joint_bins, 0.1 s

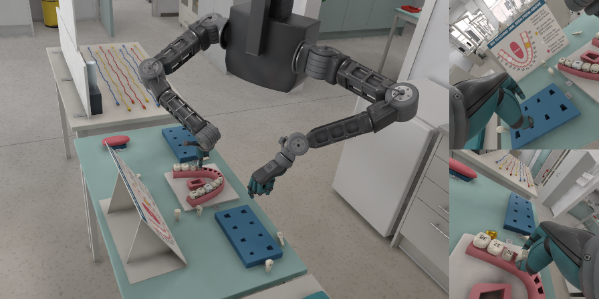R joints 64 18 -105 96 -93 98 44, 300 -74 74, 0 0 -100, -77 -64 0, 10, tips 15 29 124, 16 63 125, 7 46 63, -10 43 56. L joints 92 81 -125 129 -138 33 -139, 413 272 172, 0 1 -100, -87 49 0, 28, tips 15 -17 124, 15 -77 125, 6 -43 74, -10 -40 66. Torso joints 469. Base. Camera 1443 750 1082, -71 -44 -55, -58 81 9

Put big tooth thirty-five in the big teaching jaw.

127 128 128 127 127 127 128 0 128 128 128 128 128 128 128 128 128 128 128 128 128 128 128 128 128 128 128 75 128 128 128 128 128 128 128 128 128 128 128 128 128 128 128 128
